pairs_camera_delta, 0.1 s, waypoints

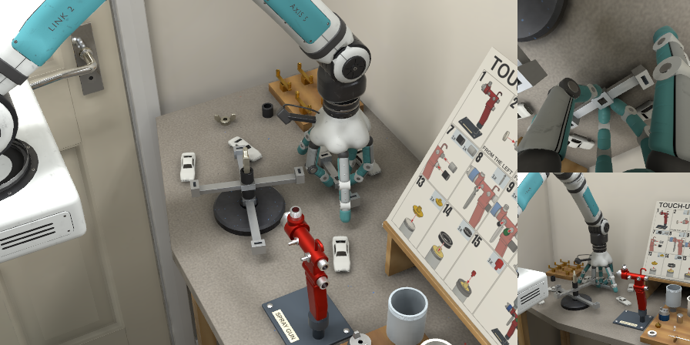R 140 8 1504, 4 75 66, 94 -25 23, 20, tips 0 -18 146, 94 -31 143, 10 15 146, -10 15 146, -96 -31 142. Base. Camera 1030, -4 -75 -66

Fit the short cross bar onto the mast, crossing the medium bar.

position x=-72 y=-52 z=-75 rotation rx=+0.1 ry=-0.4 rz=-0.4 grip=-14 thumb thumb_x=+0 thumb_y=+10 thumb_z=-5 index index_x=-3 index_y=+1 index_z=+1 middle middle_x=-2 middle_y=-7 middle_z=-4 ring ring_x=+4 ring_y=-7 ring_z=-4 little little_x=+6 little_y=+2 little_z=+3 | base forward=+1 left=+0 turn_left=+0.0
